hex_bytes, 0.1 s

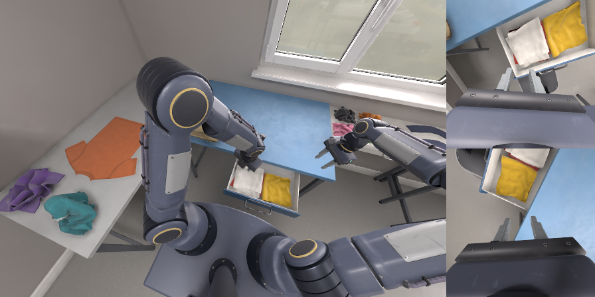R 447 595 327, -20 98 -1, -19 -3 98, 43. L 103 616 320, 4 99 16, 71 8 -70, 36. Base. Camera 1556, 0 83 56, 100 0 0

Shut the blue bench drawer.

7B47BC7A97E283A8BF9B27C176A7DE7E5807890AB6800800800
